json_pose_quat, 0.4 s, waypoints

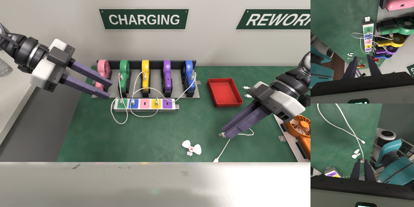R 285 -230 130, -37 58 -73, -85 10 52, 15. L 400 156 197, 0 -71 -71, 100 0 0, 38. Base. Head 0 58. Camera 139 0 530, 53 0 -85, 0 -100 0
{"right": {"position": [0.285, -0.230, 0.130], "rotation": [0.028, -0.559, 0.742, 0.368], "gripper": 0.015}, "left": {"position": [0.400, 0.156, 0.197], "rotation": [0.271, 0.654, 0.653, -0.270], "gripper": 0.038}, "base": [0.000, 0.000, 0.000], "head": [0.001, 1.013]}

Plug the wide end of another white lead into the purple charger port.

{"right": {"position": [0.345, -0.210, 0.167], "rotation": [-0.032, -0.335, 0.869, 0.363], "gripper": 0.000}, "left": {"rotation": [0.270, 0.655, 0.652, -0.270]}, "head": [0.003, 1.012]}
